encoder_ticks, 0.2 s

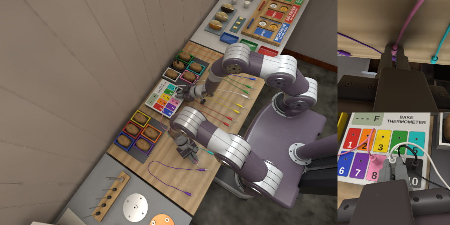R joints -15 48 20 102 0 -42 -2, 574 -49 67, 76 21 -62, 28 -96 2, 12. L joints -2 56 10 103 -15 49 -3, 301 223 18, -60 22 -77, -33 -94 -1, 11. Torso joints 770. Base. Camera 247 344 1017, 30 -26 -92, -83 -54 -12
1876,2594,2275,3213,2046,1570,2030,12,2024,2690,2167,3220,1879,2605,2010,11,770,0,0,2048

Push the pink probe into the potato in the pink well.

1875,2618,2277,3195,2048,1574,2029,0,2025,2692,2167,3218,1878,2605,2009,0,769,0,0,2048
